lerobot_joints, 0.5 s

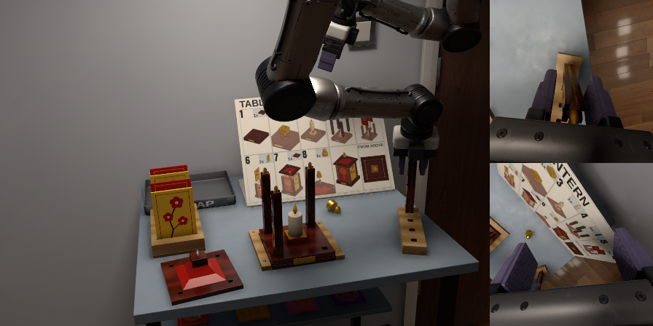R joints 11 44 -33 138 -151 102 32, 364 -240 369, 34 -3 -94, 32 -94 14, 94. L joints 34 -9 -123 92 16 -72 -116, 100 -173 141, 15 -28 -95, -89 -45 0, 36. Torso joints 620. Base. Camera -301 895 593, 61 -70 -36, -77 -64 -6
{"right_j1.pos": 10.7, "right_j2.pos": 44.0, "right_j3.pos": -32.7, "right_j4.pos": 138.0, "right_j5.pos": -151.0, "right_j6.pos": 102.1, "right_j7.pos": 31.7, "right_grip.pos": 100, "left_j1.pos": 34.3, "left_j2.pos": -8.9, "left_j3.pos": -122.7, "left_j4.pos": 91.9, "left_j5.pos": 16.4, "left_j6.pos": -71.6, "left_j7.pos": -115.8, "left_grip.pos": 38, "t1.pos": 619.9, "forward.pos": 0.0, "left.pos": 0.0, "turn_left.pos": 0.0}

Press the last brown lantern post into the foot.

{"right_j1.pos": 10.7, "right_j2.pos": 44.0, "right_j3.pos": -32.7, "right_j4.pos": 138.0, "right_j5.pos": -151.0, "right_j6.pos": 102.1, "right_j7.pos": 31.7, "right_grip.pos": 100, "left_j1.pos": 34.0, "left_j2.pos": -8.6, "left_j3.pos": -122.9, "left_j4.pos": 91.1, "left_j5.pos": 16.0, "left_j6.pos": -70.2, "left_j7.pos": -115.8, "left_grip.pos": 0, "t1.pos": 619.9, "forward.pos": -0.1, "left.pos": 0.0, "turn_left.pos": 0.0}
